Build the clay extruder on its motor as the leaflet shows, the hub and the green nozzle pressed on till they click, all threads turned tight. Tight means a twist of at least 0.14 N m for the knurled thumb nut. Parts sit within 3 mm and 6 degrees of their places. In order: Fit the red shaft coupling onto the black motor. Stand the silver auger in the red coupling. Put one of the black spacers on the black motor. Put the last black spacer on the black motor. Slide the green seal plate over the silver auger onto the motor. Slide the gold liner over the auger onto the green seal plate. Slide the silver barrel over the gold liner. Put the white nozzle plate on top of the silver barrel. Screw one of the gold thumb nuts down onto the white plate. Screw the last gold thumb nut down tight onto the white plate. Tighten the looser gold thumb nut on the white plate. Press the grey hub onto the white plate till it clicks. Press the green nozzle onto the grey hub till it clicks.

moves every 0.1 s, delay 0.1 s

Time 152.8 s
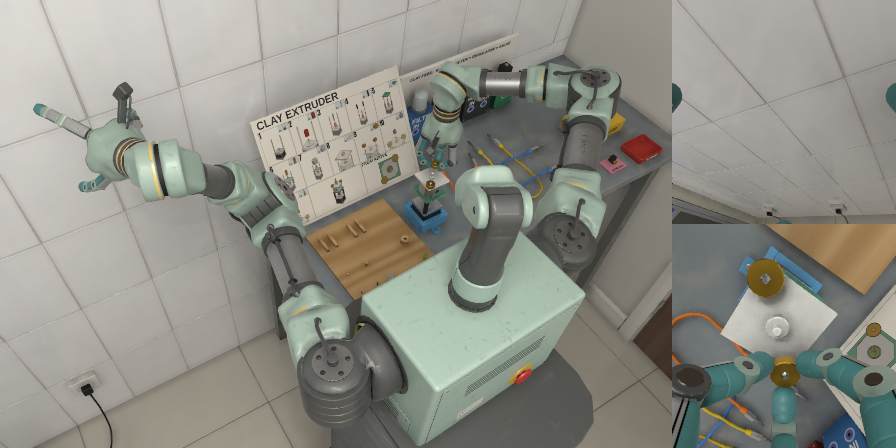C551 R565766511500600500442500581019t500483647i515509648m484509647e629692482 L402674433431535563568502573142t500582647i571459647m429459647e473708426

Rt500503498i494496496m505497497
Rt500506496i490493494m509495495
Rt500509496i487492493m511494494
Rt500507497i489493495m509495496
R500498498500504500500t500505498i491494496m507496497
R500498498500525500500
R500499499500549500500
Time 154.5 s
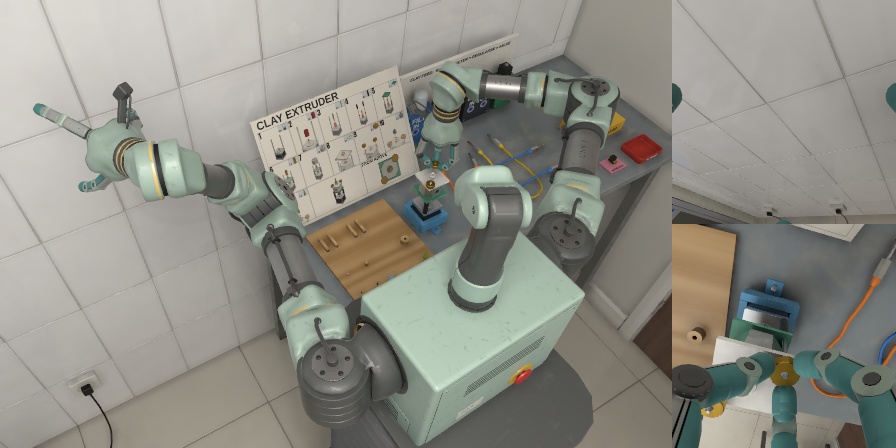C551 R565766511500600500599500516016t500484646i515508647m486508646e630698483 L402674433431535563568502573142t500582647i571459647m429459647e473708426

R500499498500573500500e496505502
R500499498500573500500
R500498498500573500500
R500499497500573500500
R500499498500574500500
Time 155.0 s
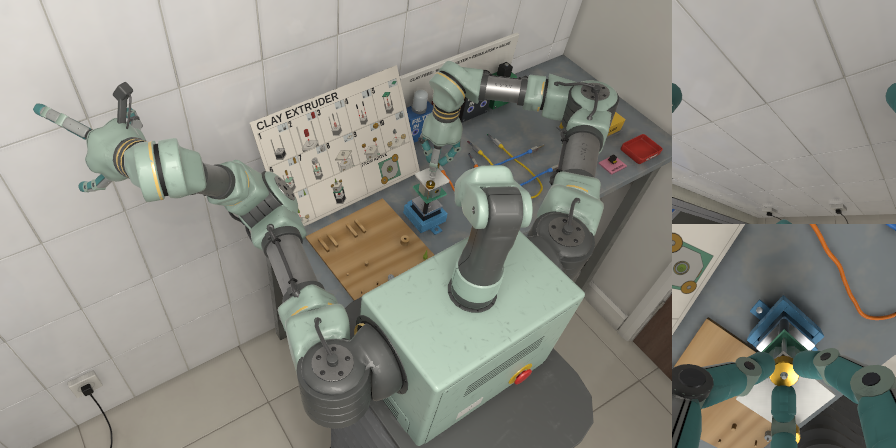C551 R565766511500600500548500412016t500484647i514508647m486508646e630702482 L402674433431535563568502573142t500582647i571459647m429459647e473708426

R500499497500574500500
R500499498500573500500
R500499498500573500500
R500499498500573500500
R500499498500573500500
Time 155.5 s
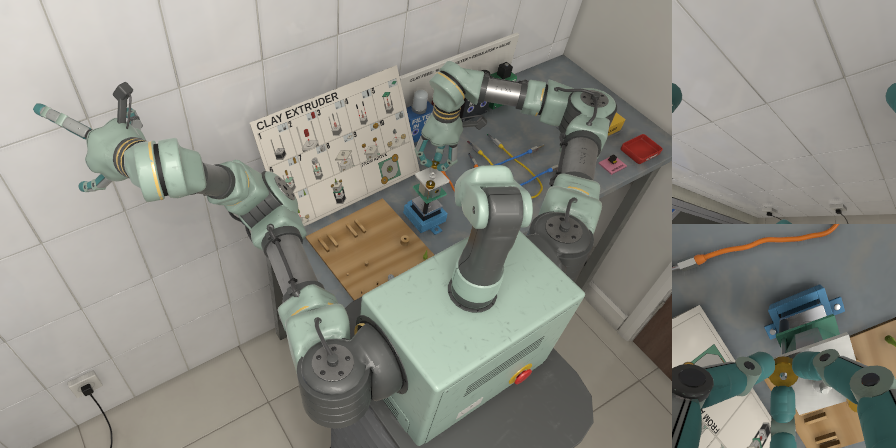C551 R565766511500600500451500413016t500484647i514508647m485507646e630706482 L402674433431535563568502573142t500582647i571459647m429459647e473708426

R499499498500573500500
R499499498500573500500
R499499498500573500500
R500499498500570500500t500507497i492496496m508496497
R500499498500556500500t500502499i497499499m503499499
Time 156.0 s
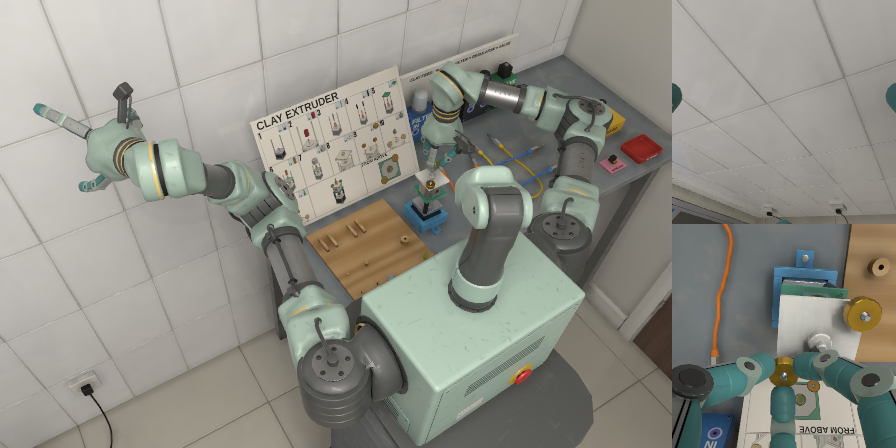C551 R565766511500600500400500505016t500484647i513508647m485508646e630711482 L402674433431535563568502573142t500582647i571459647m429459647e473708426

R500499498500538500500t500499500i501500500m499500500
R500499498500519500500t500497500i501501500m498500500
Rt500496500i502501499m497500499
hold
R499498499i501501500
